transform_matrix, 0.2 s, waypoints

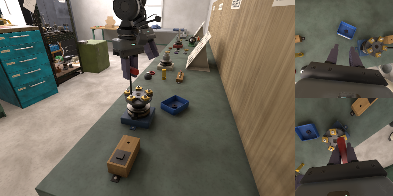R 324 58 224, 0 0 -100, -52 -86 0, 21. L 350 295 237, 48 -15 -87, -31 -95 0, 36. Base. Camera 526 -423 424, -24 84 -50, 96 28 1
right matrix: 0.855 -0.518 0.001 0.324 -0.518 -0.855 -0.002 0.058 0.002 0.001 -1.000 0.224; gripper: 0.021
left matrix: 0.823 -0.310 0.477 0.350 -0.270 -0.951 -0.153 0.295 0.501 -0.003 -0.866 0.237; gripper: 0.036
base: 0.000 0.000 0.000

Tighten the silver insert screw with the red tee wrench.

right matrix: 0.997 -0.082 0.002 0.324 -0.082 -0.997 -0.001 0.057 0.002 0.001 -1.000 0.225; gripper: 0.000
left matrix: 0.823 -0.310 0.477 0.350 -0.269 -0.951 -0.153 0.295 0.501 -0.003 -0.866 0.237
